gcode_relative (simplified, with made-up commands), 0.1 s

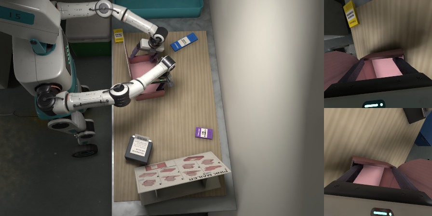R 503 -146 75, -39 -12 -91, -91 -13 40, 110. L 503 68 77, -39 7 -92, 91 -10 -40, 108. Base. Camera 380 -797 1616, 11 33 -94, 98 -20 4

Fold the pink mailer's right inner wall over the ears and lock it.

T1 G91 G1 X-5.1 Y-1.2 Z7.6 A-0.1 B1.1 C0.9 S107.8
T2 G91 G1 X4.4 Y-1.2 Z-3.4 A0.7 B-2.0 C-0.7 S107.6
